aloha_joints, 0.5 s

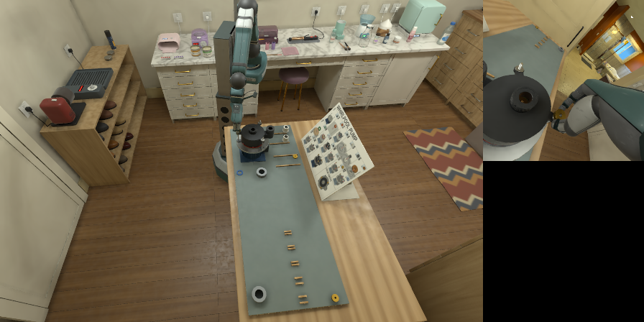R joints 87 27 104 12 0, 110 -592 1076, 0 0 -100, 6 -100 0, 10, tips 15 29 125, 16 64 126, 7 44 72. Torso joints 720. Base. Camera 317 -1447 1921, -14 61 -78, 98 21 0
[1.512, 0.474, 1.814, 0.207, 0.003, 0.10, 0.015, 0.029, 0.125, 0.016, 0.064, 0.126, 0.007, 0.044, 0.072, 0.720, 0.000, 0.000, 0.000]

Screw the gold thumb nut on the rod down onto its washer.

[1.512, 0.473, 1.814, 0.208, 0.003, 0.17, 0.008, 0.026, 0.124, 0.023, 0.067, 0.126, 0.007, 0.044, 0.071, 0.720, 0.000, 0.000, 0.000]
